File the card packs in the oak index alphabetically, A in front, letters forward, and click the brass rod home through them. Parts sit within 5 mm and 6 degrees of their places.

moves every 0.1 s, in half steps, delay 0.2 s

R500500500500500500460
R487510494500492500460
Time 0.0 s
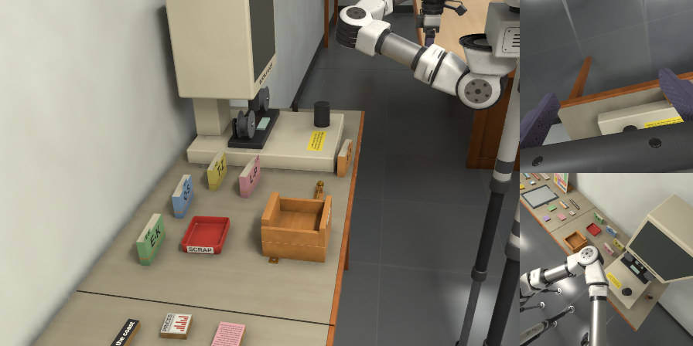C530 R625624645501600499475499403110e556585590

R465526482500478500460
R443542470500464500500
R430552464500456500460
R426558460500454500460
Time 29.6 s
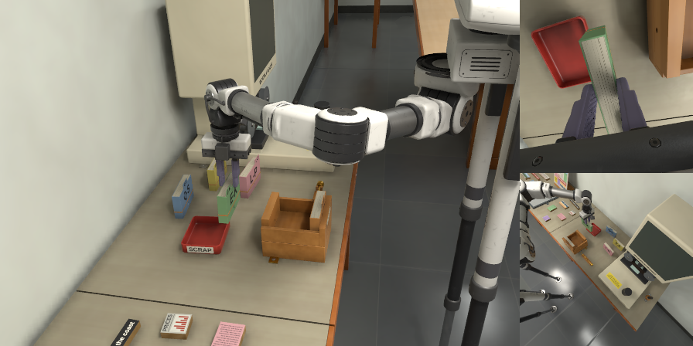C530 R473658516498600495598501481024e528596448

R601466511499502499500
R601466511499502499500
R602468509497502500500
R602474509
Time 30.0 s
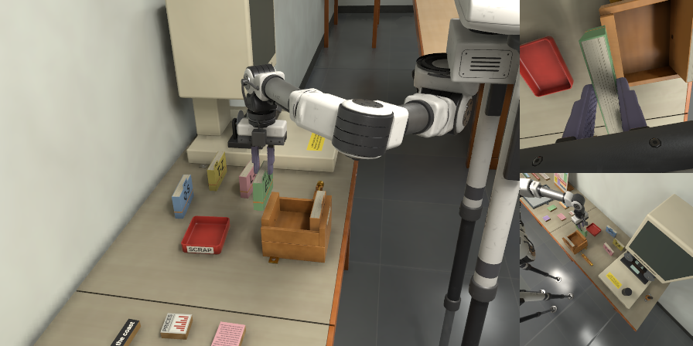C530 R495652518498600493598500479024e537590442

R597482510499502499500
R571506508
R541528505500502500500
R517524505
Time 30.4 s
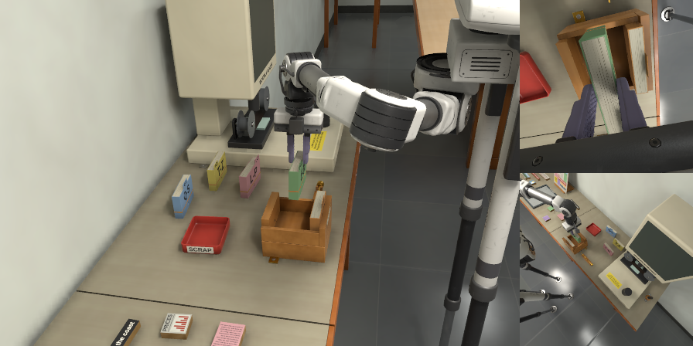C530 R516647519498600491598500478024e544585438

R504508504
hold
hold
R499502483497500500500
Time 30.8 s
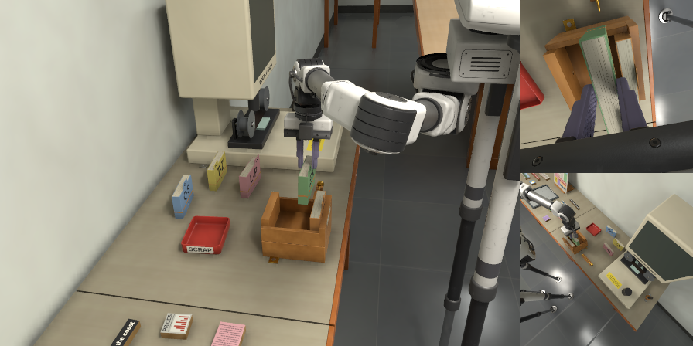C530 R520651520498600492597500478024e544586437

R500506467492500500500
R500520467
R498534479
R498546490
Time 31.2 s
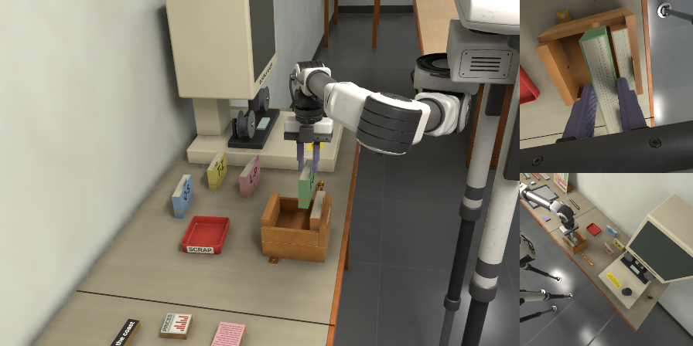C530 R520654515498599488597500478024e547586436

R500548497
R503538503e487524502
R503524506
R500516500506500500500
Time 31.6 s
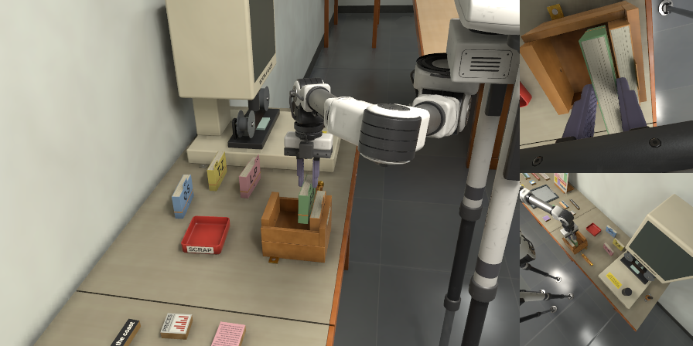C530 R520663514498599488597500478024e546591435

R500518494513500498500
R502526491517500496500
R502532491517500496500
R503526494511500497500
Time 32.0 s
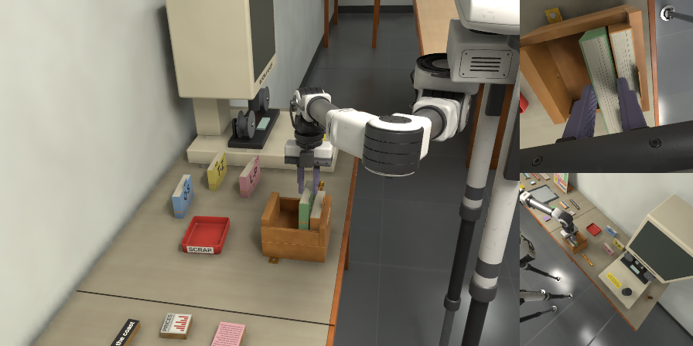C530 R520667513498600493598500478024e548594433

R503514497
R501506499
hold
hold
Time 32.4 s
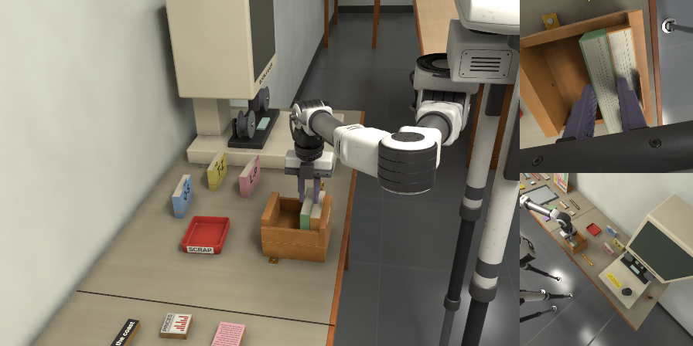C530 R520672512500600500598500478024e553600429

R501500499500502500510
R501500499500502500508
hold
hold
R500486500500500500500
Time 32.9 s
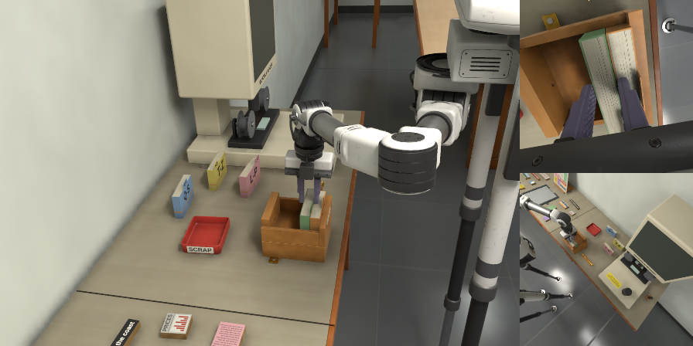C530 R520672512500600500597500478033e553600429

R500458500
R489448517500500500506
R474464549
R460490580500502500500
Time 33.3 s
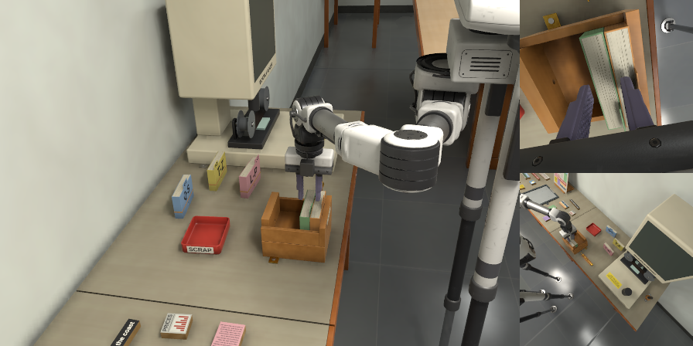C530 R520666512500600500597500478032e553597429

R452508591
R452516594500502500500
R452518594501504501500
R452518594
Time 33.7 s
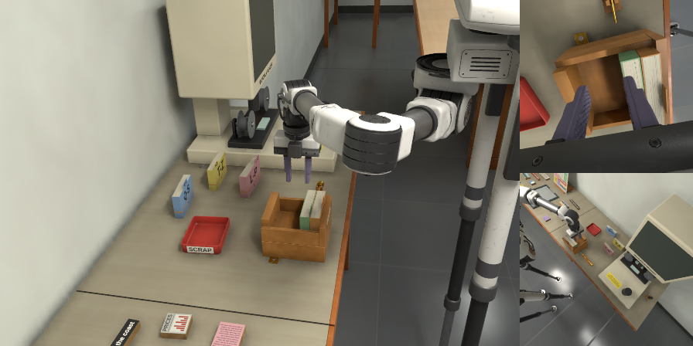C530 R511664529500600499597499477038e532596444

R452518594500502500500
R451518593500502500500
R451518593501502501500
R453518593501502501500
